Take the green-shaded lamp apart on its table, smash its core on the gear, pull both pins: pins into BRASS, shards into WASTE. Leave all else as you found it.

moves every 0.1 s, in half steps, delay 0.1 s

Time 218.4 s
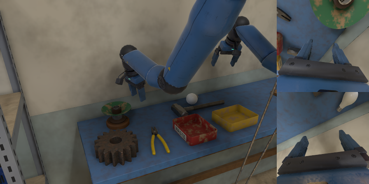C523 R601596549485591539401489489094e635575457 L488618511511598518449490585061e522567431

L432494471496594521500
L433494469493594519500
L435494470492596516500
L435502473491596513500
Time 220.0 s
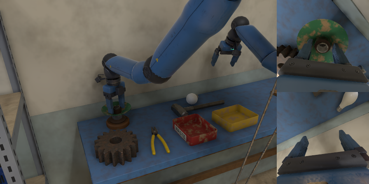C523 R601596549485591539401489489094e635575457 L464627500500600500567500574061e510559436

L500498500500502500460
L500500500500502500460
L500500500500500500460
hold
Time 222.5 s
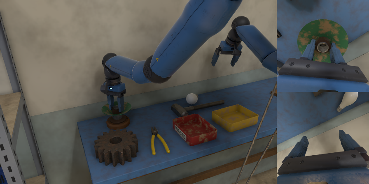C523 R601596549485591540401489489094e635575457 L464627500500600500411500545045e510558436

L501508498500394500500
L501508498500394500500
L501508498500394500500
L501508498500394500500
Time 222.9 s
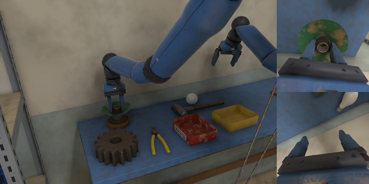C523 R601596549485591539401489489094e635575457 L464627500500600501406500466045e510559436

L501508498500396500500
L501508498500396500500
L501508498498394499500
L501508498498394499500
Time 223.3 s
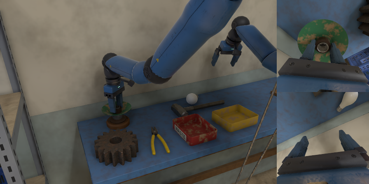C523 R601596549485591539401489489094e635575457 L464627500500600501459501409045e510559435

L501508498500394500500
L501508498500394500500
L501506498498396499500
L501504498498396499500
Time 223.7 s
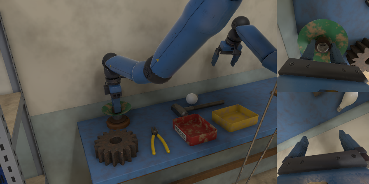C523 R601596549485591539401489489094e635575457 L464627500500600501537501407045e510559435

L501502498500394500500
L501500498498394499500
L501498498498402499510
L501498498500440500507
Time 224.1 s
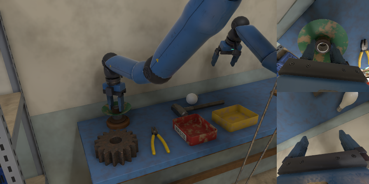C523 R601596549485591539401489489094e635575457 L464627500500600500593500462045e510559435

hold
hold
L500498500498500499500
hold
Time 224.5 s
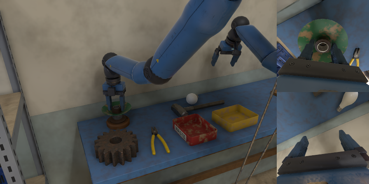C523 R601596549485591539401489489094e635575457 L464626500500600501598500479052e511559435

L500500500500508500500
L500500500500546500500
L501498498500584500500
L503498499500600500500
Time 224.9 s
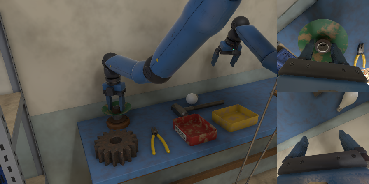C523 R601596549485591539401489489094e635575457 L464627500500600500590500456052e510559436

L503500499500604500500
L500500500501604498500
L500500500501604498500
L500500500500604500500
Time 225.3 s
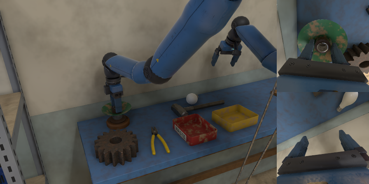C523 R601596549485591539401489489094e635575457 L464626500500600500531500405052e510559435

L500500500500604500500
L500498500500604500500
L500498500500604500500
L501500498500604500500
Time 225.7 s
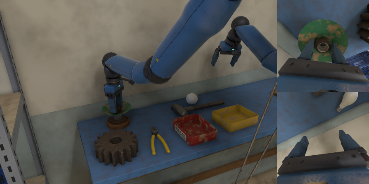C523 R601596549485591539401489489094e635575457 L464626500500600500453500412052e510559435

L500500500500604500500
L500500500500604500500
L500498500500604500500
L501498498500604500500
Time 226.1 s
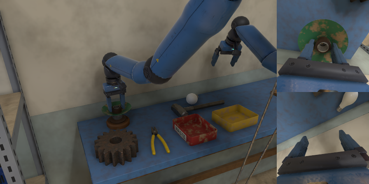C523 R601596549485591539401489489094e635575457 L464626500500600500404500473052e510559435

L501500498500602500500
L500500500500604500500
L500500500500604500500
L500500500500604500500
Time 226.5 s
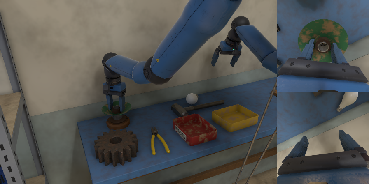C523 R601596549485591539401489489094e635575457 L464626500500600501414500551052e511559435

L500500500500604500500
L500498500500604500500
L500498500500604500500
L500498500500604500500
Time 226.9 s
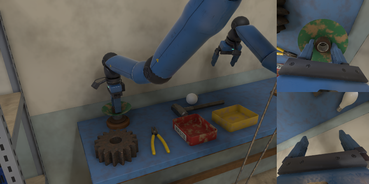C523 R601596549485591539401489489094e635575457 L464626500500600500477500597052e510559435

L501500498500604500500
L501500498500604500500
L500500500500596500460
L500498500500558500460
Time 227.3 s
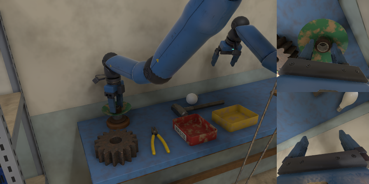C523 R601596549485591539401489489094e635575457 L464626500500600500554500584052e511559435

L500498500500520500460
L500500500500504500460
L500500500500500500490
L500500500500498500490
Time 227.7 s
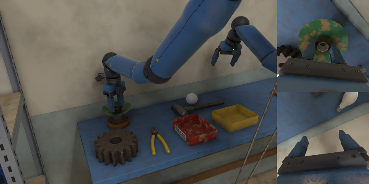C523 R601596549485591539401489489094e635575457 L464626500500600500568500574045e510559435

L500500500500498500490
hold
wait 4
L500506500
L500510500500494500500
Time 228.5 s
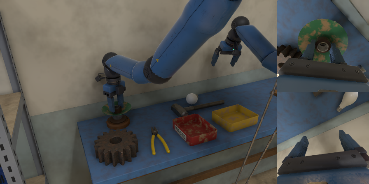C523 R601596549485591539401489489094e635575457 L464626500500600500567500574045e510559436

L500510500500456500500
L500510500500416500500
L500510500500398500500
L500510500500394500500
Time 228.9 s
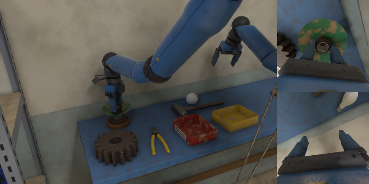C523 R601596549485591540401489489094e635575457 L464626500500600500530500595045e510558436

L501510498500394500500
L501510498500396500500
L501510498500396500500
L501510498500394500500
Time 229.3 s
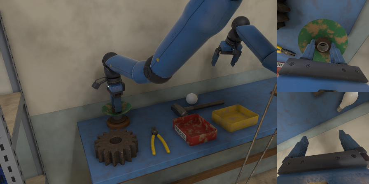C523 R601596549485591539401489489094e635575457 L464626500500600500452499588045e510559436

L501510498500394500500
L501510498500396500500
L501510498500394500500
L501510498500394500500
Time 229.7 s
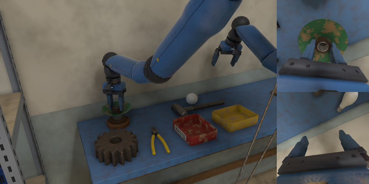C523 R601596549485591539401489489094e635575457 L464626500500600500404500526045e510559436

L501510498500394500500
L501510498500394500500
L501510498500396500500
L501510498500396500500
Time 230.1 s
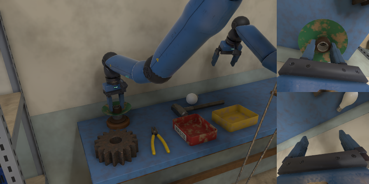C523 R601596549485591539401489489094e635575457 L464626500500600501414500448045e510559436

L501510498498394499500
L501510498498394499500
L501510498500394500500
L501510498500394500500
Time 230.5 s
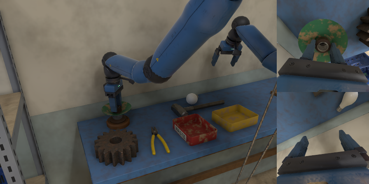C523 R601596549485591540401489489094e635575457 L464626500500600501478501403045e510558436

L501510498498394499500
L501510498498394499500
L501508498500396500500
L501504498500396500500
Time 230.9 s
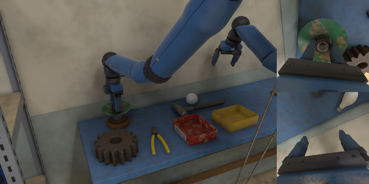C523 R601596549485591540401489489094e635575457 L464626500500600501555501416045e510558436

L501502498498394499500
L501500498498402499510
L501500498500438500507
hold
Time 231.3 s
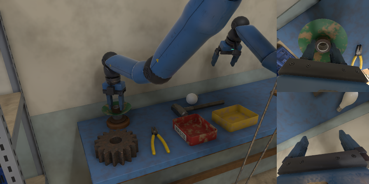C523 R601596549485591539401489489094e635575457 L464626500500600501597500475045e510559435

hold
hold
hold
L500498500500508500500
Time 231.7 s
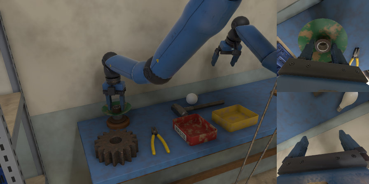C523 R601596549485591539401489489094e635575457 L464626500500600501598500479052e511559435

L500498500500544500500
L500500500500582500500
L500500500500600500500
L500500500500602500500
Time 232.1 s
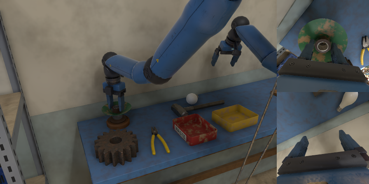C523 R601596549485591539401489489094e635575457 L464626500500600500580500440052e510559435

L500500500500602500500
L502498501500604500500
L502498501500604500500
L501500498500602500500
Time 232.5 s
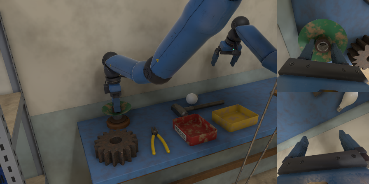C523 R601596549485591539401489489094e635575457 L464626500500600500512500401052e511559435

L501500498500602500500
L500500500500602500500
L500500500498604499500
L500500500498604499500
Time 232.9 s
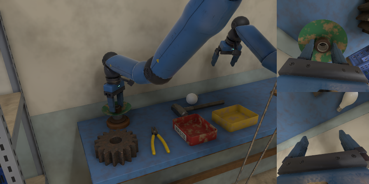C523 R601596549485591539401489489094e635575457 L464626500500600500438500422052e511559435

L500498500500602500500
L500498500500596500460
L501500498500560500460
L501500498500520500460
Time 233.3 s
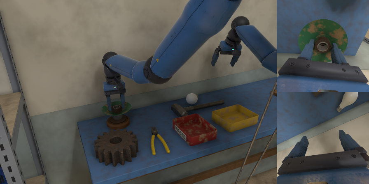C523 R601596549485591539401489489094e635575457 L464626500500600500401500483052e510559435

hold
hold
L500498500500500500490
L500500500500500500490
L500504500500498500490
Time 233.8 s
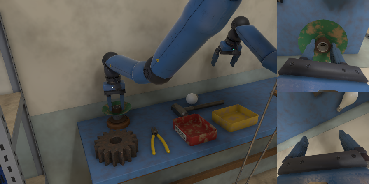C523 R601596549485591539401489489094e635575457 L464626500500600500401500487046e511559435

L500508500500492500500
L500508500500456500500
L500508500500416500500
L500508500500398500500
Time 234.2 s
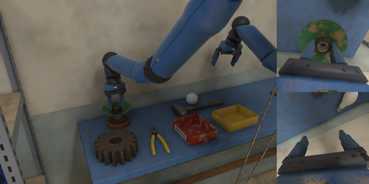C523 R601596549485591540401489489094e635575457 L464626500500600500407500464046e510559436

L500508500500396500500
L498508499500396500500
L498508499500396500500
L498508499500396500500
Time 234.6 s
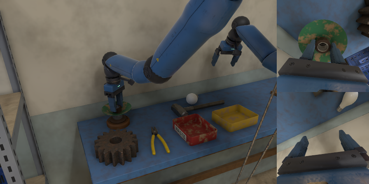C523 R601596549485591539401489489094e635575457 L464626500500600500460500408046e510559436

L498508499500394500500
L498508499499394502500
L498508499499396502500
L498506499500396500500
